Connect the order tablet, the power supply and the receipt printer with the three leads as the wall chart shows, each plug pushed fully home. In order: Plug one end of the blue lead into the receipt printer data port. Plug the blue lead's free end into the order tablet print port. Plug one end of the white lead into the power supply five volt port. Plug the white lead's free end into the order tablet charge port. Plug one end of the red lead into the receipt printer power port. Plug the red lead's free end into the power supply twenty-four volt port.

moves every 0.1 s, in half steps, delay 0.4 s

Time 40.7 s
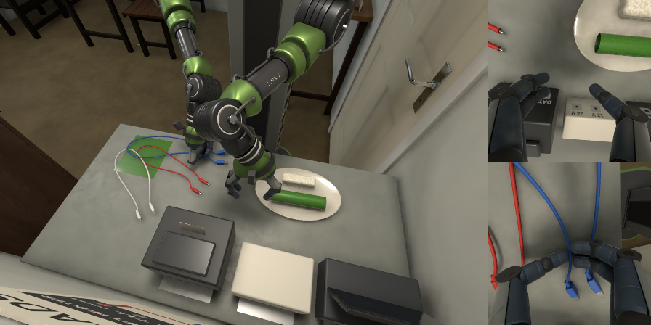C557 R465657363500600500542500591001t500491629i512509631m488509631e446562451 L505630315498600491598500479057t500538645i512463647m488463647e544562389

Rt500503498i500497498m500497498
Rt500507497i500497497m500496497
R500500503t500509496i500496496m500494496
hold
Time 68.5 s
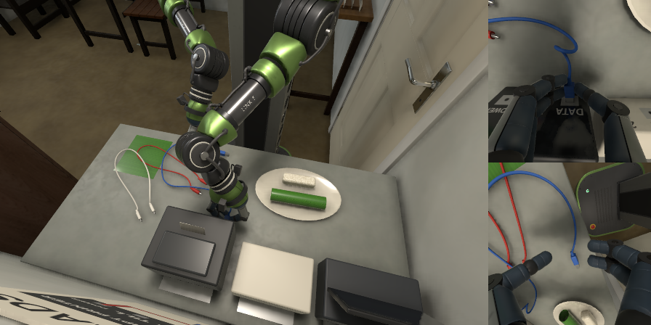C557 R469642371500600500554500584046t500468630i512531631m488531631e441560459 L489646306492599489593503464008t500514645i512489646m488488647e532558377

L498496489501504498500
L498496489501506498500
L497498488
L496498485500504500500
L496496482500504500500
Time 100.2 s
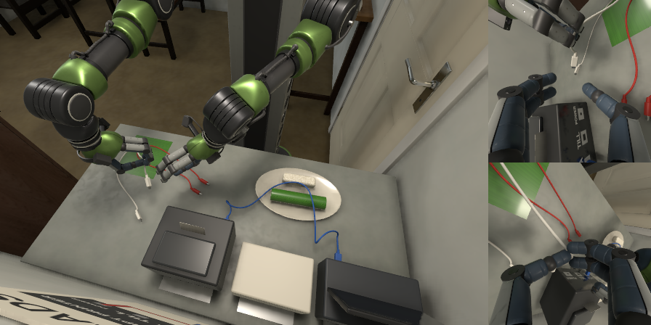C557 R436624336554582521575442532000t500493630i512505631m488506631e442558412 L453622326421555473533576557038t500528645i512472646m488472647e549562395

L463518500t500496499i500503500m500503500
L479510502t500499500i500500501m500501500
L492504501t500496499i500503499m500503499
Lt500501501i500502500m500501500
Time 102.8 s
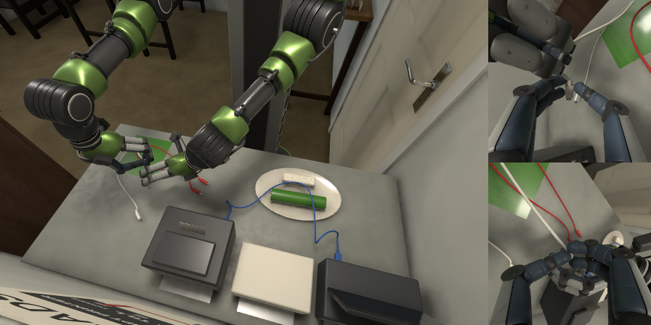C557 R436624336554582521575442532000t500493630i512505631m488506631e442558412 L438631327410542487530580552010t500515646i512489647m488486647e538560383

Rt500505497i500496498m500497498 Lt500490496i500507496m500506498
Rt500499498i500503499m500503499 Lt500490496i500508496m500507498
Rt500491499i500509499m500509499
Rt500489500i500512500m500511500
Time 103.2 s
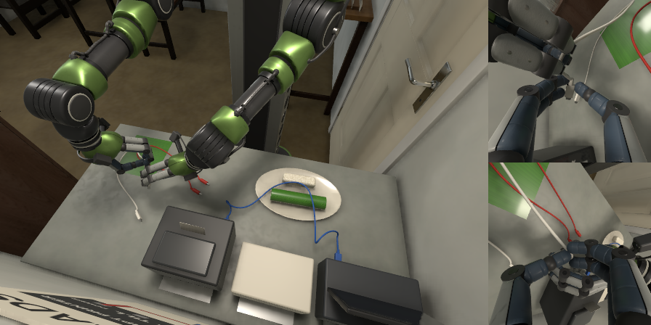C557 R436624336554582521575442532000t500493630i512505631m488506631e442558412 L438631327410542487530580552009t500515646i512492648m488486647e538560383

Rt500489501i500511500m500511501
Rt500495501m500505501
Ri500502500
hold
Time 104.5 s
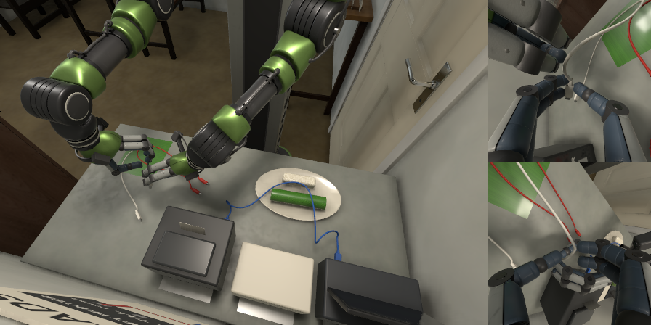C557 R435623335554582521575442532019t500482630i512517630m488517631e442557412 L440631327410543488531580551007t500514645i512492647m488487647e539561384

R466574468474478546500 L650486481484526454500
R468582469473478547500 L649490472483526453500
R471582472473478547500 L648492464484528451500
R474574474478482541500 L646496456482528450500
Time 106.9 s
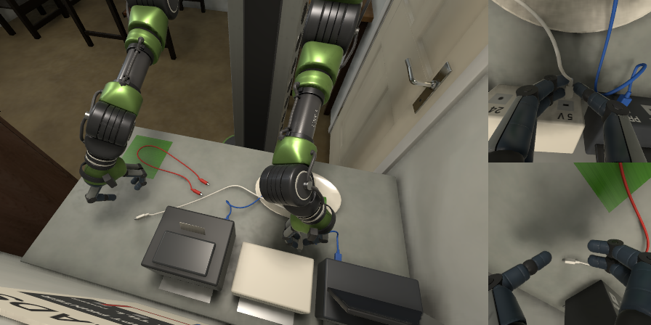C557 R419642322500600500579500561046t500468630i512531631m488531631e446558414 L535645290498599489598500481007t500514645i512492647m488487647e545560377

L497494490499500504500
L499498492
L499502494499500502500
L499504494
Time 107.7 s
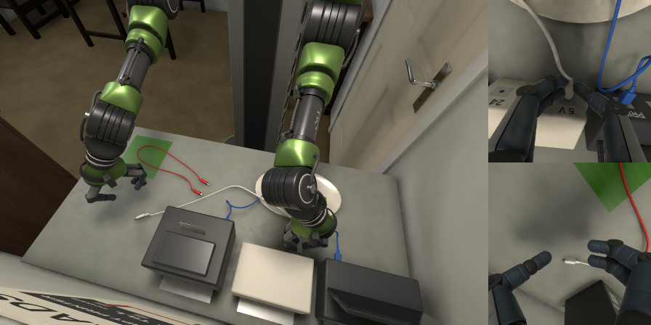C557 R419642322500600500579500561046t500468630i512531631m488531631e446558414 L534645287495599488598502481006t500513645i512492647m488487646e544559375

L498498496
hold
hold
L500496497
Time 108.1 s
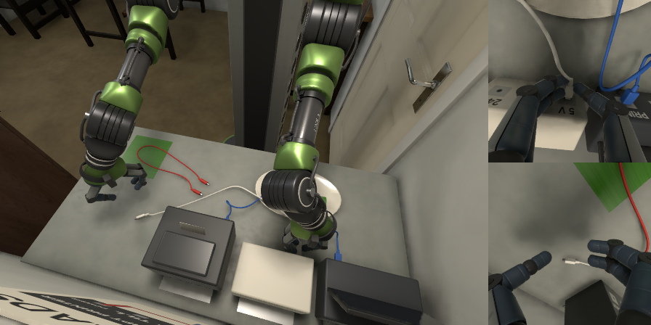C557 R419642322500600500579500561046t500468630i512531631m488531631e446558414 L534646286495599488598502481006t500513645i512492647m488487646e544559374

hold
hold
L498496496500502500500t500485493i500513494m500511495
L498496493503504500500t500484493
L497496490504506498500m500512495
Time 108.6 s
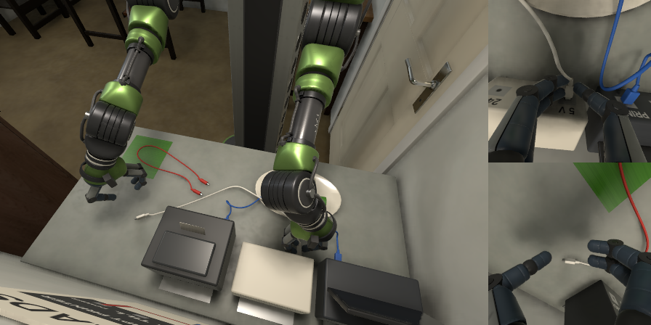C557 R419642322500600500579500561046t500468630i512531631m488531631e446558414 L534646286496599488598502481006t500513645i512492647m488487646e544559373

L497494488504506498500
L496494485504506498500
L495494484504504498500
L494496481503504500500
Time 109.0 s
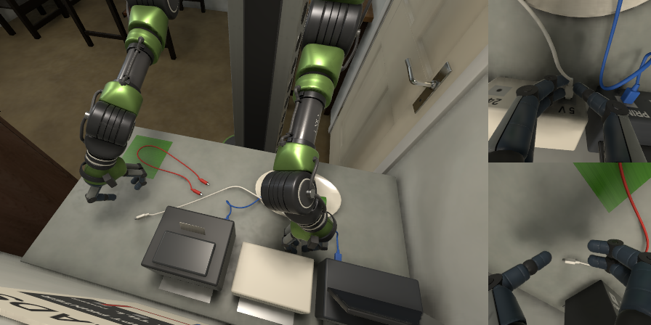C557 R419642322500600500579500561046t500468630i512531631m488531631e446558414 L534646286496599489598502480006t500513645i512492647m488488646e544559373

L494496481503506500500
L495496484
hold
L498494493
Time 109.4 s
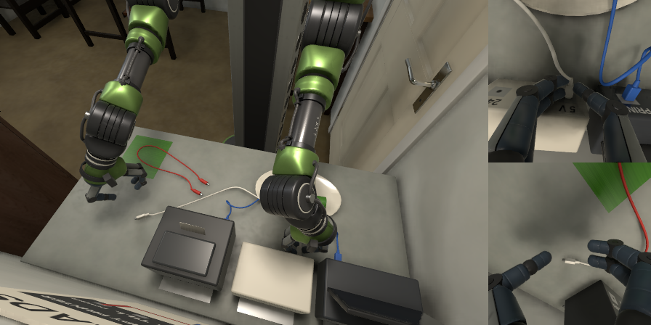C557 R419642323500600500579500561046t500468630i512531631m488531631e446558414 L534645285497600493597501477006t500513645i512492647m488488646e543557369

L499496502
L500496503
hold
L499496502500500500500
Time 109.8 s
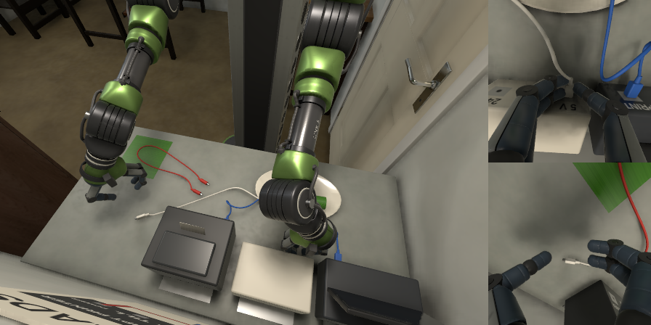C557 R419642323500600500579500561046t500468630i512531631m488531631e446558414 L534646284497600495597501475006t500513645i512492647m488488646e542557368

hold
hold
hold
R512500497499486502500 Lt500487494i500511495m500509496
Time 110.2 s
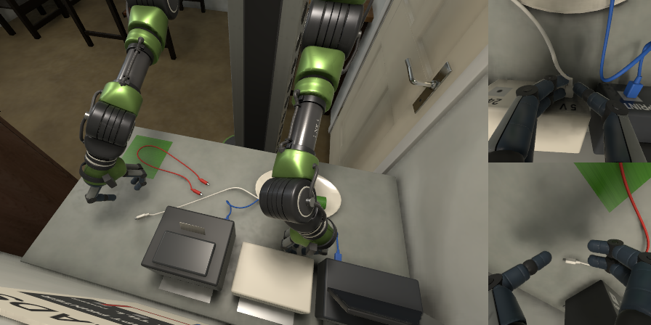C557 R419642322500600500579500561046t500468630i512531631m488531631e446558414 L534645285497600494597501475006t500513645i512492647m488488646e543558369

R524500490499472502500 Lt500496497i500501497m500502498
R539498484500454500500 Lt500506500i500490500m500493500
R544498480500444500500 L499494502499498502500t500510501i500487500m500490501
R547498480498438499500 L501480506500490510500t500511501i500486501m500490501
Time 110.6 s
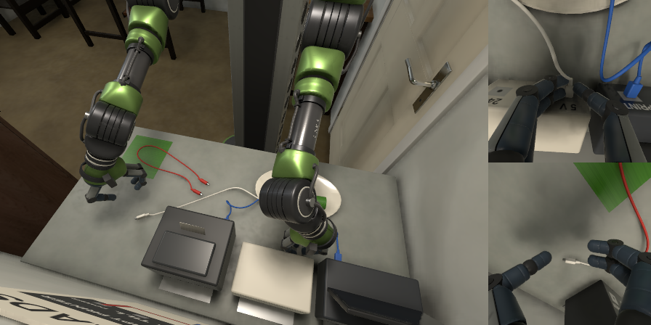C557 R419642322500600500579500561046t500468630i512531631m488531631e446558414 L534645285497600494597501475006t500513645i512492647m488488646e543558369

R547500480498440499500 L506464512500478520500t500505501i500494500
R544498480498446499500 L508446516499466532500t500509500i500490500m500486500
R539498484498456499500 L507438520502456538500t500511500i500489500m500486500
R525498489498472499500 L495444531504450542500m500491500
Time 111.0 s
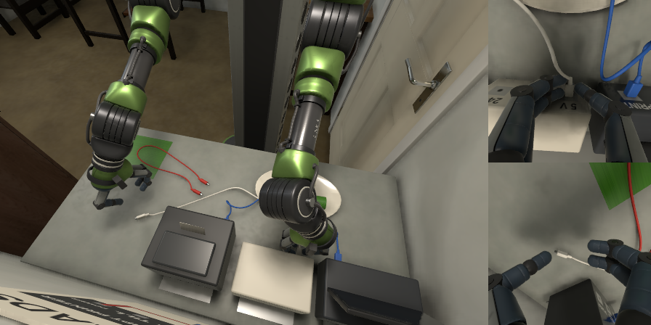C557 R424642320500600501564500577046t500468630i512531631m488531631e447559415 L533645284497600494597502475016t500517645i512485646m488484646e543558369

R512498497500486500500 L479458539507446542500
L464472546508444540500
L459482549511444540500
L456488550515444538500
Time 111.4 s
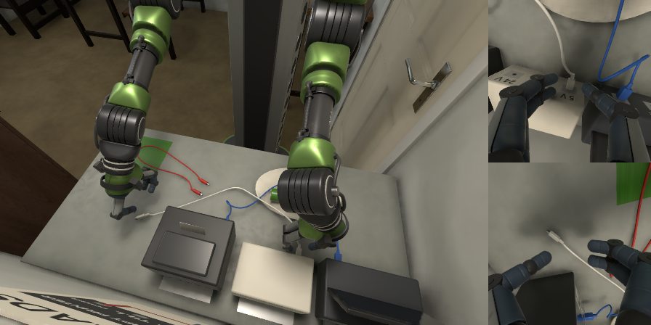C557 R432642316500600500533500594046t500468630i512531631m488531631e447558414 L534636287480598492598520495044t500531646i512471647m488468647e547560376

L456490547516444536500
L456492547518444536500
L457492545521442535500
L459494547525444533500
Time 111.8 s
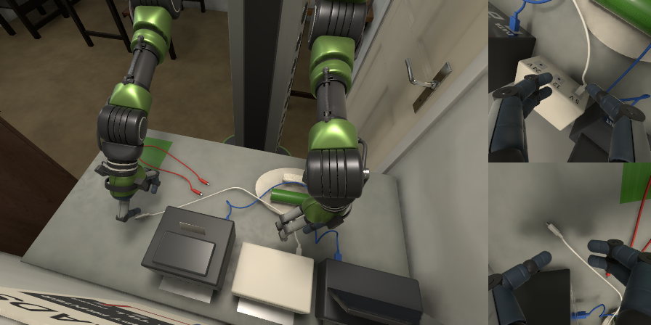C557 R433642315500600500530500595046t500468630i512531631m488531631e447558414 L529632293463592487589539524050t500534646i512467647m488467647e549561381

L457494545526444532500
L457494545529446531500
L455494544532446531500
L455494544535446530500
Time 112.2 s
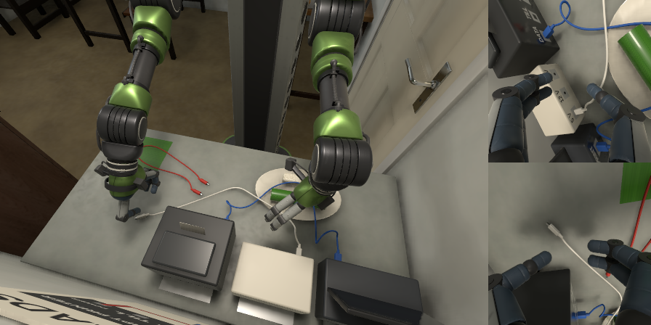C557 R433642316500600500530500595046t500468630i512531631m488531631e447558414 L521630301450584480565552555050t500534646i512467647m488467647e550562387

L457494545539448528500
L457494545540450527500
L457494545542452528500
L455494544544454527500
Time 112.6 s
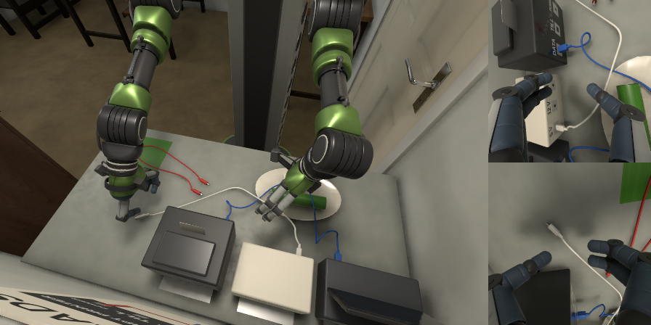C557 R433642316500600500530500595046t500468630i512531631m488531631e447558414 L513629308442578476533550580050t500534646i512467647m488467647e551562392

L454494546547456527500
L453494545550458527500
L451496546550460527500
L451496546552464528500
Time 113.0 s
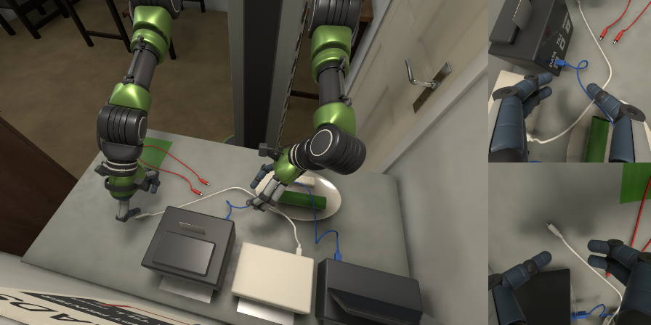C557 R433642316500600500530500595046t500468630i512531631m488531631e447558414 L506628315438574475499532595050t500534646i512467647m488467647e551562396

L451496551553466529500
L448494551556468528500
L448494551556470528500
L448494551554476527500
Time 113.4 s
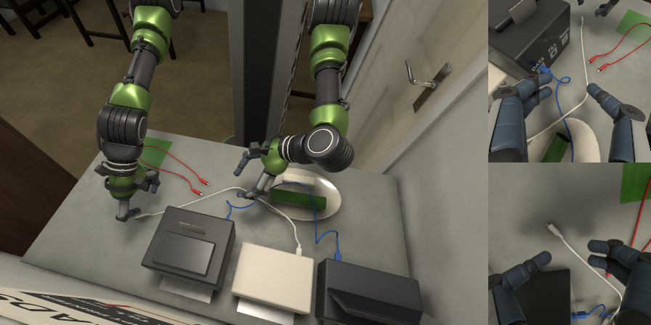C557 R433642316500600500530500595046t500468630i512531631m488531631e447558414 L497628323433571479471502596050t500534646i512467647m488467647e552562399

L450496548548480525500
L458498541539484521500
L468498534530490517500
L482498521519494511500
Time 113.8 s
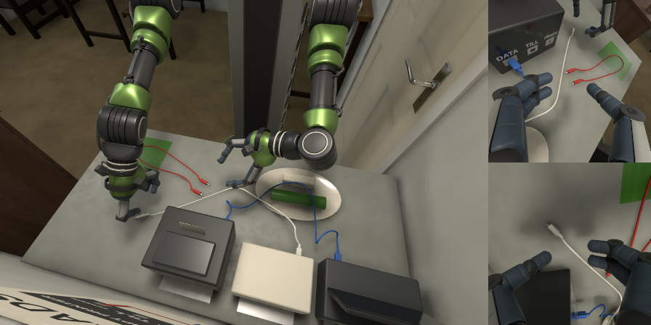C557 R433642316500600500530500595046t500468630i512531631m488531631e447558414 L487627332424564488455462581050t500534646i512467647m488467647e553562402

L492498511
hold
hold
hold
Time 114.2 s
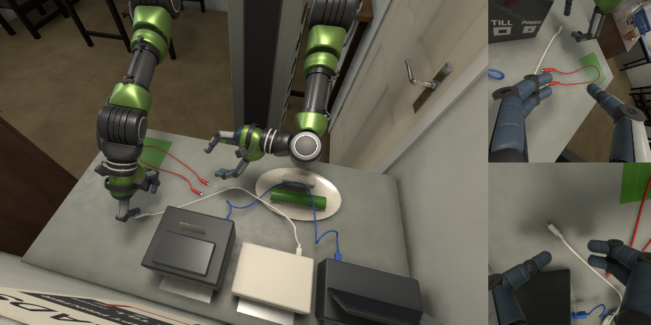C557 R433642316500600500530500595046t500468630i512531631m488531631e447558414 L480626339418557495455440566050t500534646i512467647m488467647e553562403

R508502503497516488500t500507500i500492500m500491500
R514506505496532475500t500511500i500488500m500488500
R518506503494548464500t500504500i500498500m500498500
R519506501494554461500t500504498i500498499m500498499
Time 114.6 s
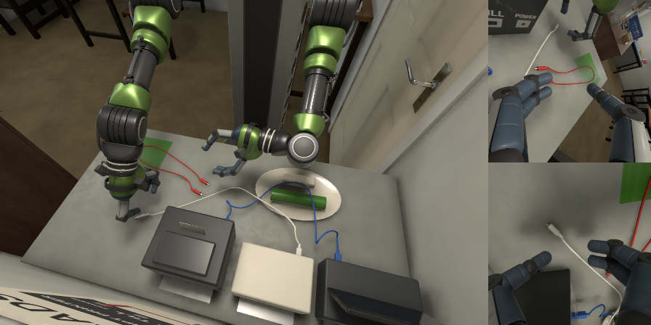C557 R433642316500600500530500595046t500468630i512531631m488531631e447558414 L479626340417555496455437564050t500534646i512467647m488467647e553562402

R520502497493556458500t500504500i500497500m500496500
R519500494493556458500t500503499i500497499m500497499
R515498489492556460500t500503499i500497499m500497499
R514496488492558460500t500502500i500497500m500498500
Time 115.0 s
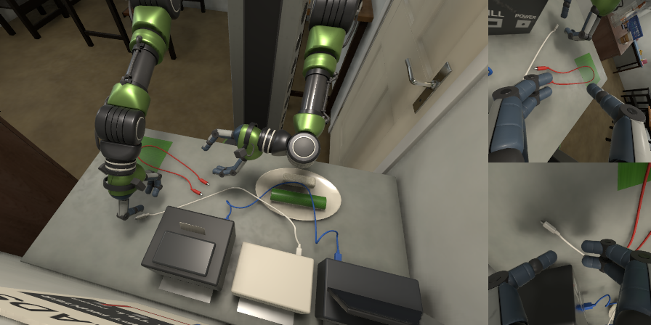C557 R435643316511599498544497590030t500475630i512523631m488523631e447558414 L479626340417555496455437564050t500534646i512467647m488467647e553562402

R512494484492558460500t500501500i500499500m500499500
R509490481492558460500t500503499i500498500m500498500
R505488479492558460500t500501500i500500501m500499500
R502488477494558461500t500502500i500498500m500498500
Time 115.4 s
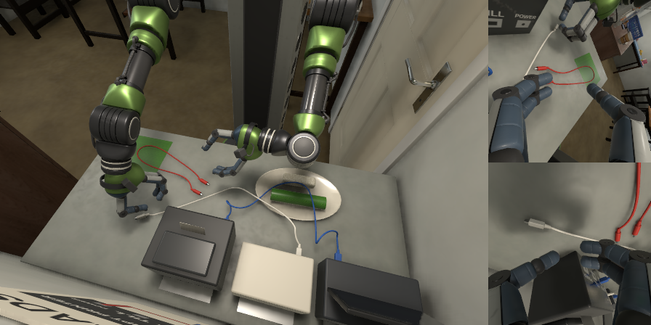C557 R439643314532594486569486571026t500478629i512521630m488521630e446559415 L479626340417555496455437564050t500534646i512467647m488467647e553562402

R499486474494558461500t500500501i500500501m500499500
R496484475494558461500t500499501i500499500
R492484474493558462500
R489486475493558462500
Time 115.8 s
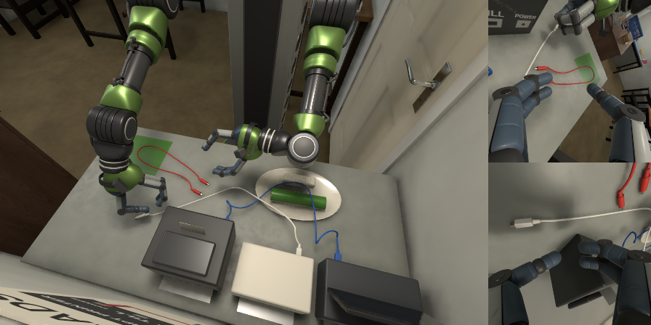C557 R441642311546583469584471545022t500481628i512520630m488519630e445559415 L479626340417555496455437564050t500534646i512467647m488467647e553562402

R486486475493558462500
R483484475494558461500
R480484476494558461500
R480486476494560461500
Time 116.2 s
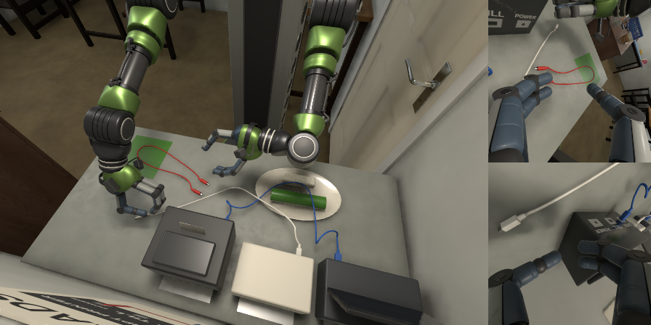C557 R441639305550570449586452517021t500480629i512519631m488519630e445559415 L479626340417555496455437564050t500534646i512467647m488467647e553562402

R479488477494560461500
R478488479494560461500
R476490482495558462500
R475490484495558462500
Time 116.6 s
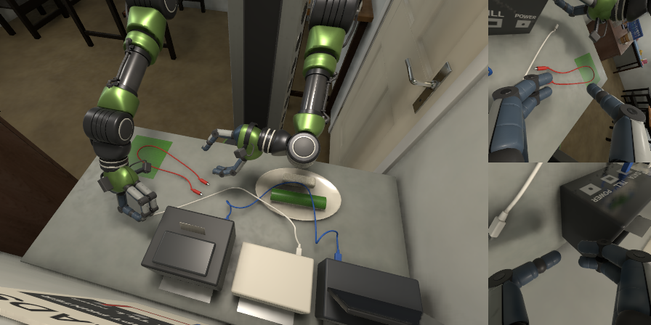C557 R437636300542556428572431488022t500480629i512519630m488519630e444559415 L479626340417555496455437564050t500534646i512467647m488467647e553562402

R476494485495558462500
R479496487495558462500
R481498491497558460500
R483500493499558460500
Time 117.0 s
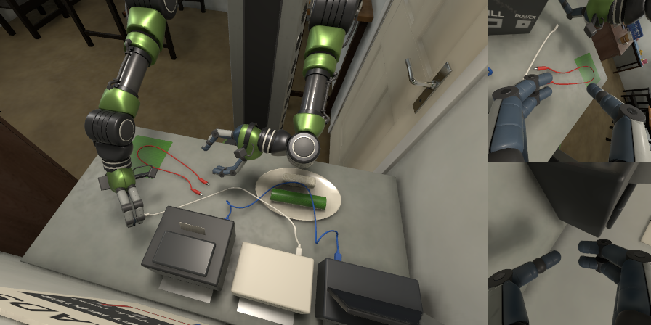C557 R433634296528546416550418471022t500480629i512519630m488519630e444558415 L479626340417555496455437564050t500534646i512467647m488467647e553562402

R486502495499558460500
R487504498499558460500
R489508502499558460500
R489510505499558460500
